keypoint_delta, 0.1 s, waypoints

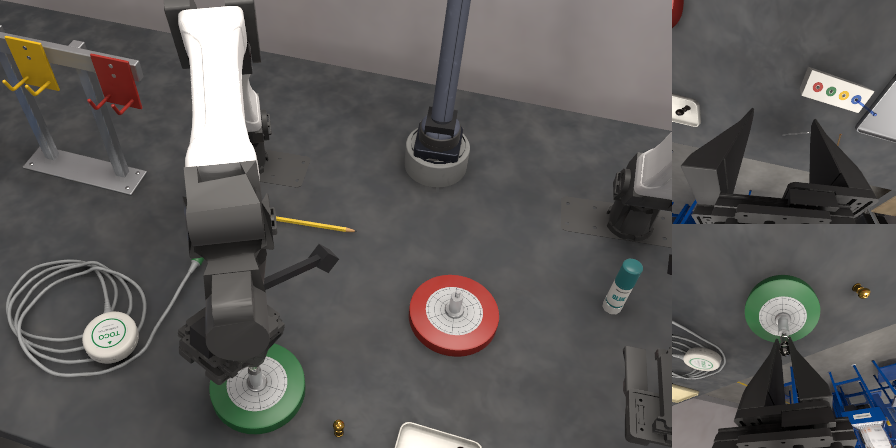R -107 746 414, -15 97 -19, 78 0 -63, 13. L 347 716 349, -2 100 3, 98 3 -22, 75. Camera 827, -1 77 64, 100 2 0

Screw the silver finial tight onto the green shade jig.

R512500481500500539462500525 L500500500
